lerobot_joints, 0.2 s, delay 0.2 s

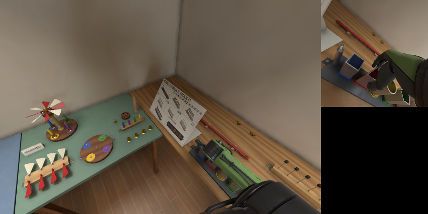R joints -18 39 113 -94 89, 317 -435 882, -8 -2 -100, 22 -98 0, 49, tips 15 15 124, 24 79 126, 6 79 125, -10 40 64. Torso joints 818. Base. Camera 126 -31 1578, 67 -27 -69, -37 -93 0
{"j1.pos": -18.4, "j2.pos": 39.5, "j3.pos": 112.8, "j4.pos": -94.2, "j5.pos": 88.7, "grip.pos": 51, "thumb_x.pos": 14.5, "thumb_y.pos": 14.6, "thumb_z.pos": 124.3, "index_x.pos": 24.1, "index_y.pos": 78.9, "index_z.pos": 125.6, "middle_x.pos": 6.2, "middle_y.pos": 79.0, "middle_z.pos": 125.3, "ring_x.pos": -9.9, "ring_y.pos": 40.2, "ring_z.pos": 63.9, "t1.pos": 817.7, "forward.pos": 0.0, "left.pos": 0.0, "turn_left.pos": 0.0}

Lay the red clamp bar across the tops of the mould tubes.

{"j1.pos": -18.4, "j2.pos": 39.3, "j3.pos": 112.4, "j4.pos": -93.7, "j5.pos": 88.6, "grip.pos": 51, "thumb_x.pos": 15.4, "thumb_y.pos": 15.3, "thumb_z.pos": 124.3, "index_x.pos": 24.3, "index_y.pos": 79.3, "index_z.pos": 125.6, "middle_x.pos": 6.1, "middle_y.pos": 79.2, "middle_z.pos": 125.3, "ring_x.pos": -9.9, "ring_y.pos": 40.2, "ring_z.pos": 65.9, "t1.pos": 829.9, "forward.pos": 0.0, "left.pos": 0.0, "turn_left.pos": 0.0}
